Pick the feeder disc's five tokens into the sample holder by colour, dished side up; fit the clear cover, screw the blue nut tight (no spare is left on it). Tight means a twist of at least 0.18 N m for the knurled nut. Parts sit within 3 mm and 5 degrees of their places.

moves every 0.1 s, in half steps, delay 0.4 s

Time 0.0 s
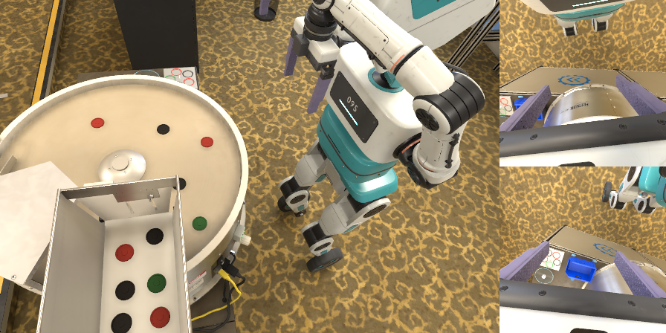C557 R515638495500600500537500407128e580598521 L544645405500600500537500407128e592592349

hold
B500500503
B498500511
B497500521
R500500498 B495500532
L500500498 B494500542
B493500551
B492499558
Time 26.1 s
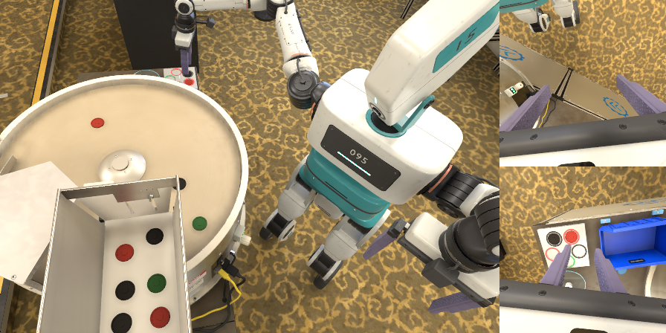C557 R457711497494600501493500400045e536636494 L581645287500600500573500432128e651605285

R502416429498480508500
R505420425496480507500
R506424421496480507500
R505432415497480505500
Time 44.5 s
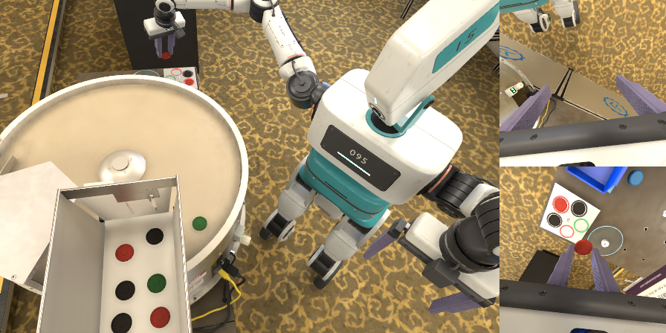C557 R437707508485596525414499449033e522639491 L581645287500600500573500432128e651605285

R502550509
R501522502
hold
hold
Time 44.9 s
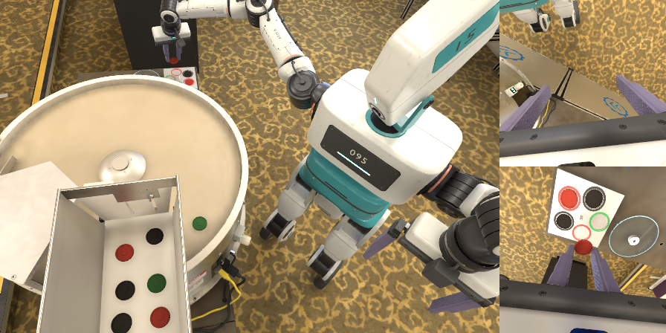C557 R440724522490596527406500465033e520643491 L581645287500600500573500432128e651605285

hold
R500520498
R502538499
R502536499
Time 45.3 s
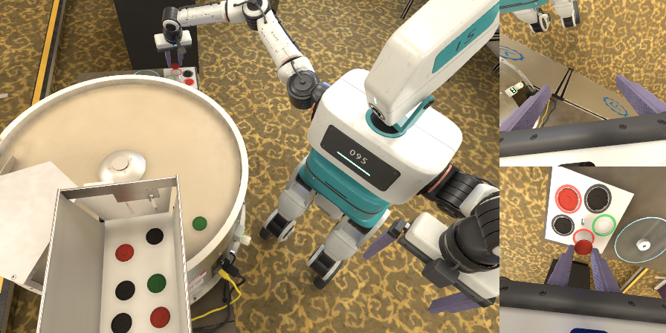C557 R441731523490596528406500466033e519645491 L581645287500600500573500432128e651605285

R500522500
R500510500
hold
hold
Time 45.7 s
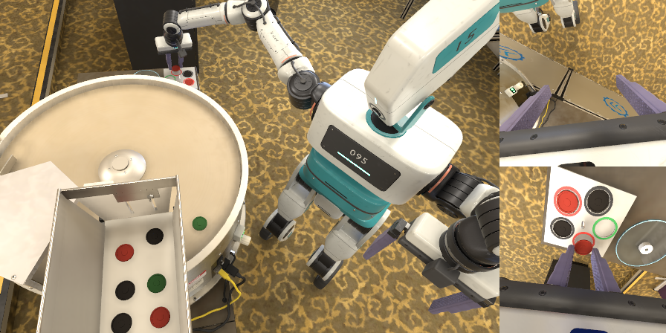C557 R441735523490596528406500466033e518646490 L581645287500600500573500432128e651605285

R500500500
hold
hold
R500500500500500500512
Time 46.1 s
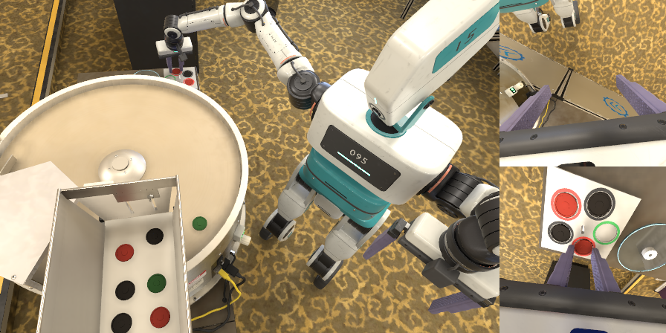C557 R441738523490596528406500466033e517647490 L581645287500600500573500432128e651605285

hold
hold
hold
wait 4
R500470500500496500500
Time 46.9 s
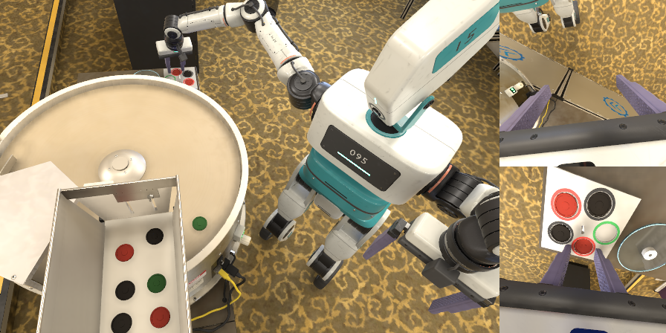C557 R441738523490596528406500466045e517647490 L581645287500600500573500432128e651605285

R501438496500492500500
R506416481502482500500
R507408461503470503500
R509408445503464503500
R511414433504464501500
R513420425504464501500
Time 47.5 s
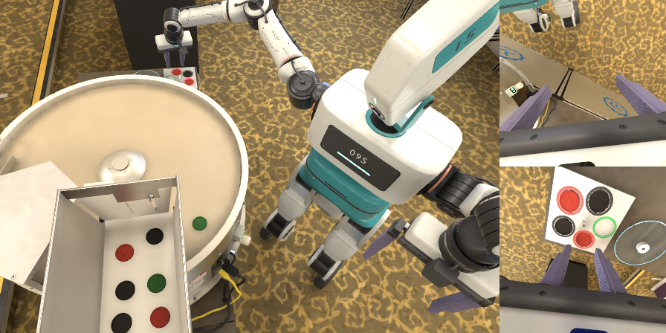C557 R441729522489595527408500462045e519645491 L581645287500600500573500432128e651605285

R514424421501464502500
R516426422501464502500
R517426420501464502500
R515424419501462502500
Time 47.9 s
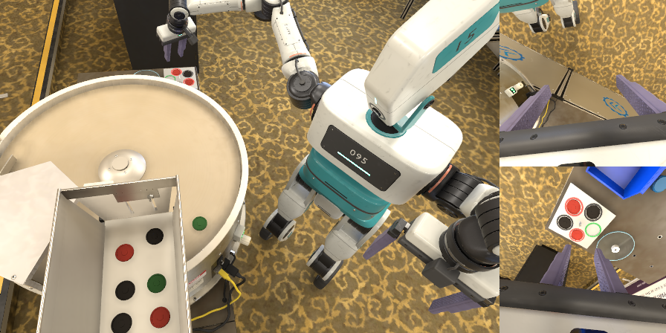C557 R444709509480594527421500439045e531636493 L581645287500600500573500432128e651605285

R515424419501462502500e520496501
R515426417500464502500e508518508
R516428415500464502500e493536513
R516432413499462504500e481534510
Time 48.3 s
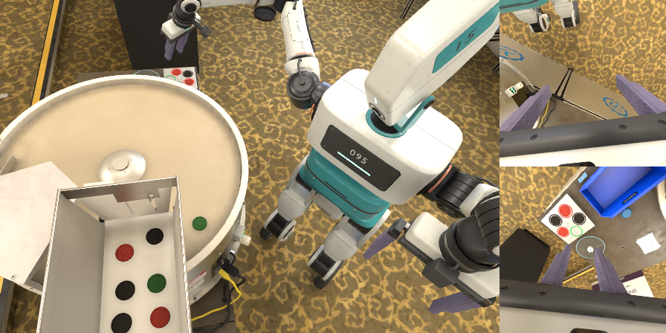C557 R447692492470593522441500420045e540631493 L581645287500600500573500432128e651605285

R517436409499462504500e481518504
R520444404499464504500
R522454398500464502500
R521468392500462502500e476486490
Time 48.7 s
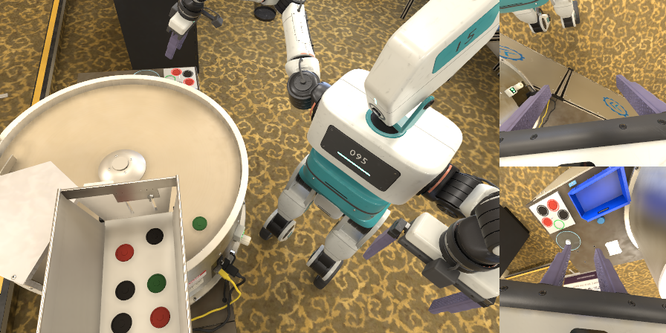C557 R451675474462592514465500406045e542633495 L581645287500600500573500432128e651605285

R522482388499462504500e476486490
R524492387499462504500
R524498387497462503500
R525500385495462503500
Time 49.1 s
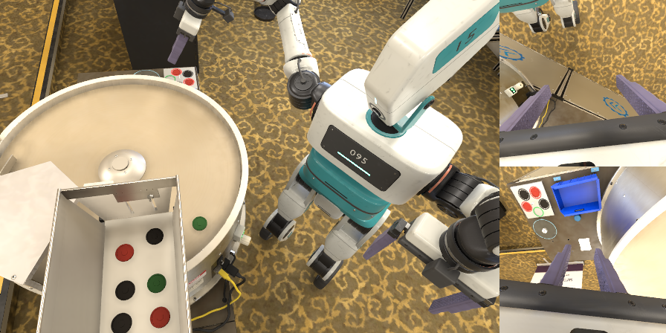C557 R456663453457590504492500400045e538635494 L581645287500600500573500432128e651605285

R525500385495462503500
R525500385497462503500
R525500385497462503500
R525500385495462503500
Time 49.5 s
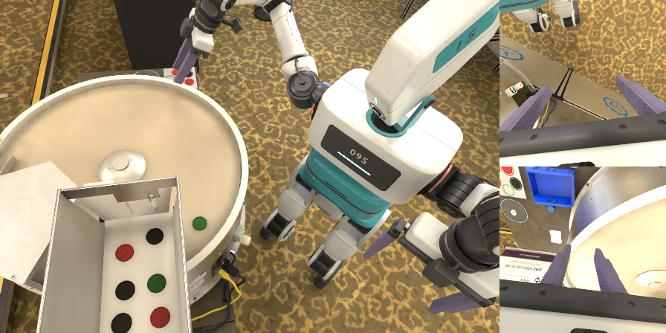C557 R461662429455589491520501402045e531633492 L581645287500600500573500432128e651605285

R527500385495462503500
R527500385495462503500
R527500385493462503500
R527498385493460503500
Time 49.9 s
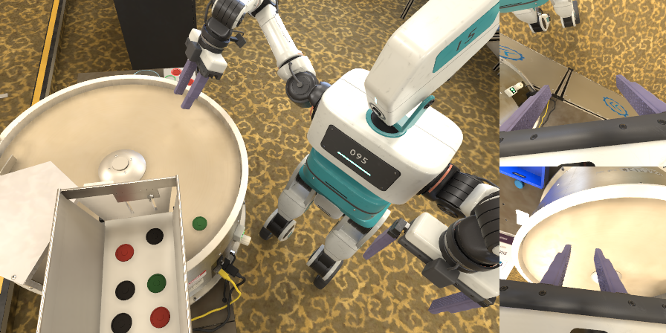C557 R467661404457587478547501412045e518632486 L581645287500600500573500432128e651605285

R527498385493460503500
R524498387493462503500
R524498387493462503500
R526498387492466500500
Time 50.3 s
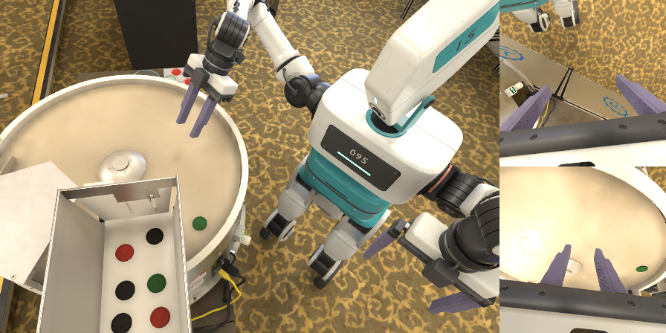C557 R473662379463586465570501428045e508625477 L581645287500600500573500432128e651605285

R526500387492472500500
R524506388494478501500
R523512392496484501500e481472412
R519522410e473494422
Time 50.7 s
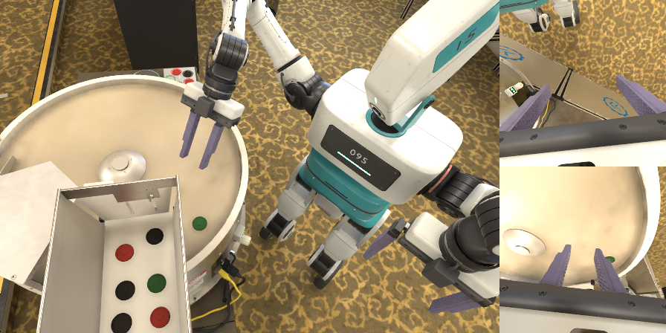C557 R479662355473584453587501451045e504613463 L581645287500600500573500432128e651605285

R512526431496496499500e471510440
R505516462e481510469
R501504488e492506492
hold
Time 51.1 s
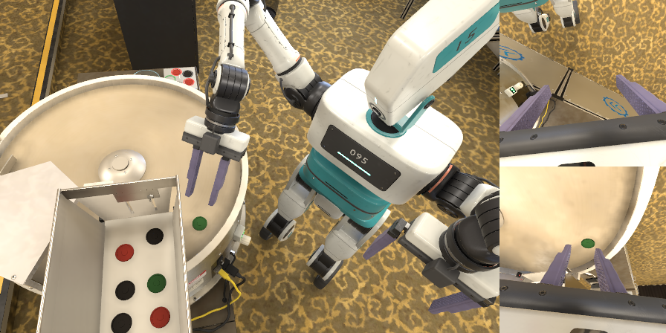C557 R485664332480583448593501464045e501604444 L581645287500600500573500432128e651605285

hold
R491512494e489512495
R484526490e478522489
R484532490e480520489
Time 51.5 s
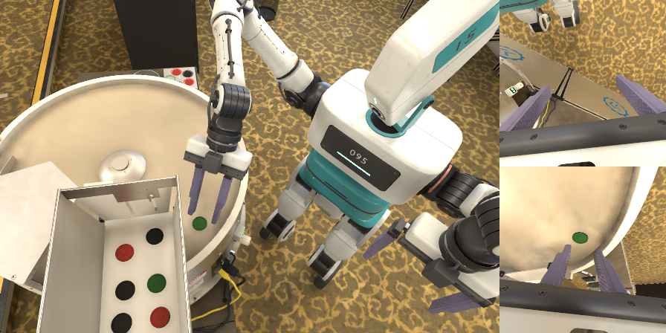C557 R487667325481583447594500465045e497606435 L581645287500600500573500432128e651605285

R488530491
R493524494
R497516497
hold
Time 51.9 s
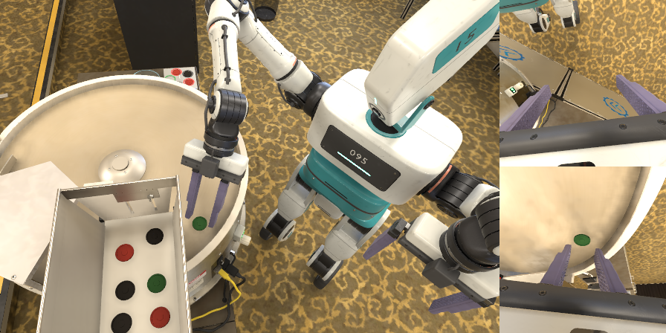C557 R484670323481583447594500465045e495608434 L581645287500600500573500432128e651605285

hold
hold
R502500500500500500484
hold
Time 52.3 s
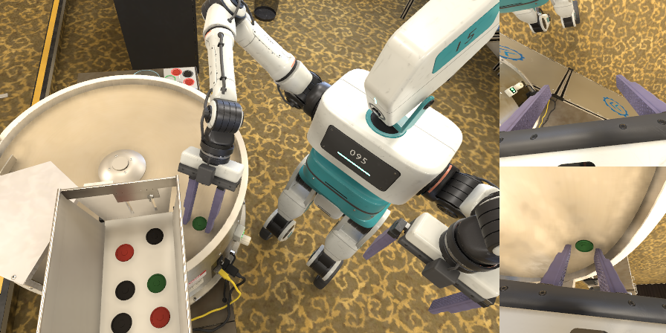C557 R483675322481582447594500465045e493610433 L581645287500600500573500432128e651605285

hold
hold
hold
hold
R501484502500500500495
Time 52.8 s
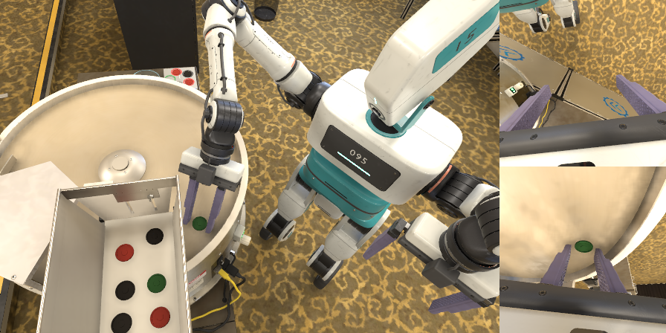C557 R483675322481582447594500465036e493610433 L581645287500600500573500432128e651605285

R506458508
R505446532500502500500
R494458569
R482474594500504500500
R476488605500508500500
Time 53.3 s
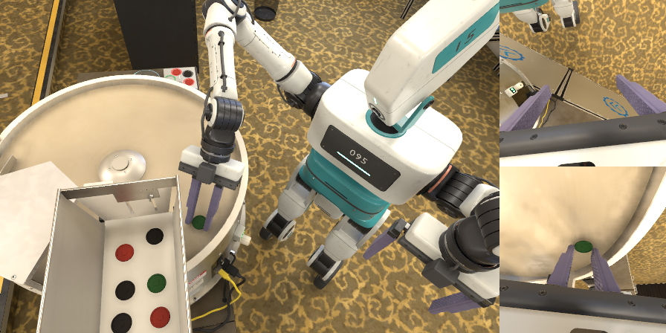C557 R484673323481582447594500465034e493610433 L581645287500600500573500432128e651605285

R473496607502512500500
R472498604504516501500
R469500606504518499500
R469502608502522499500e496598561
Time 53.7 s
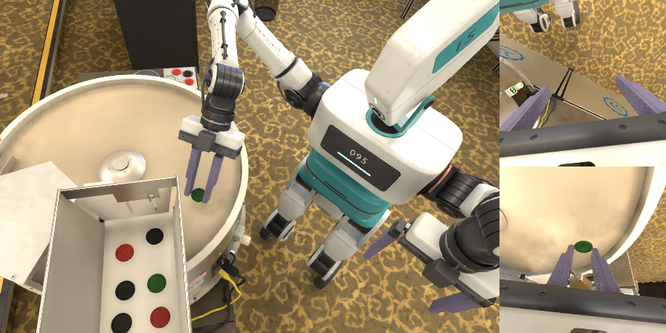C557 R481664339479582446593499463034e495613447 L581645287500600500573500432128e651605285

R469502608502524500500e492610545
R469500608502522500500
R469500608504522499500
R469500608504524499500
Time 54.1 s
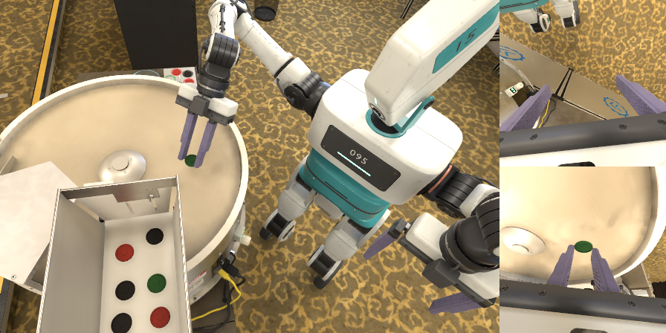C557 R475663362473582449588499452034e495629465 L581645287500600500573500432128e651605285

R472500596504522499500
R479502573502518499500
R485500556502514500500e504526499
R484498550504512501500e513512515
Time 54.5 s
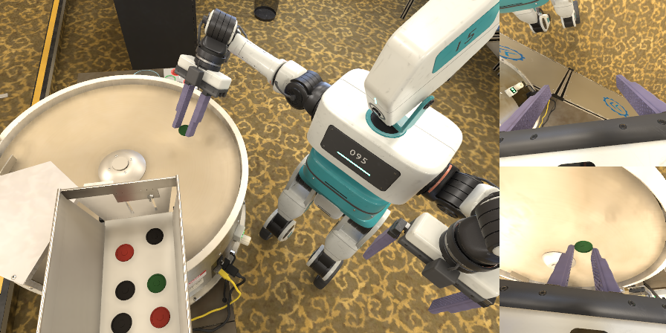C557 R469663385466582454579499439034e493655472 L581645287500600500573500432128e651605285

R484500550502510500500e525500526
R486500552500510500500e530504532
R486500552500512500500e530500530
R486498552502512500500e527502527
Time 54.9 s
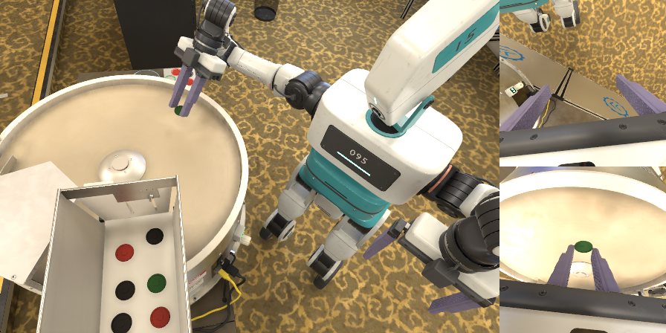C557 R464663400461582459572499430034e492669471 L581645287500600500573500432128e651605285

R485498558502512500500e531500528
R478498579500516500500e541504534
R471498598500520500500e549506538
R471498606502522500500e548504534
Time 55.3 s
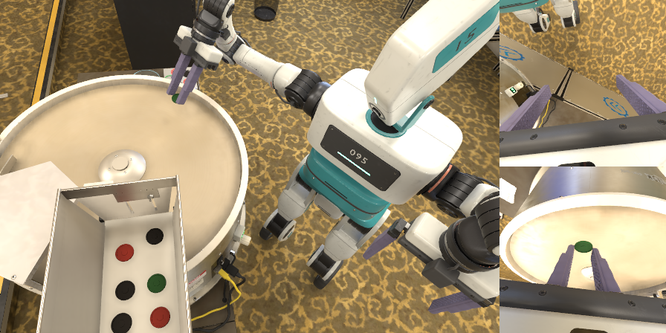C557 R461663411458582462566499425034e498670477 L581645287500600500573500432128e651605285

R471500606502524500500e545502529
R471504606502524500500e542506524
R471510606502524500500
R472526602500522500500
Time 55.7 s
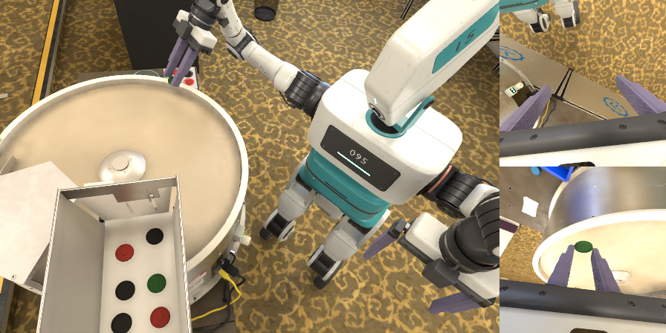C557 R456663430453582468556499417034e507671484 L581645287500600500573500432128e651605285

R474544597500522502500
R475556591501522502500
R476564585502522500500
R478572579500524500500
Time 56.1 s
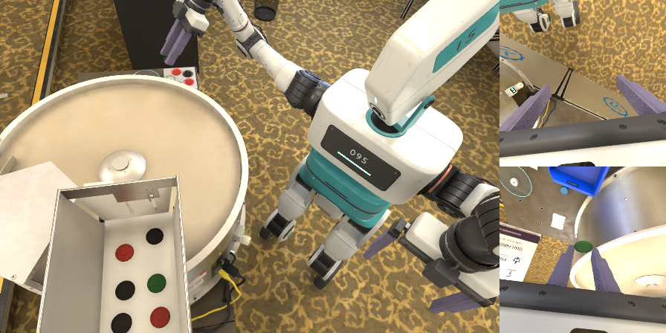C557 R449664453449583477541499409034e516672489 L581645287500600500573500432128e651605285

R479578575500524500500
R481580572502522500500e546530505
R482580570502522500500e532538495
R482582568500522500500e520546486
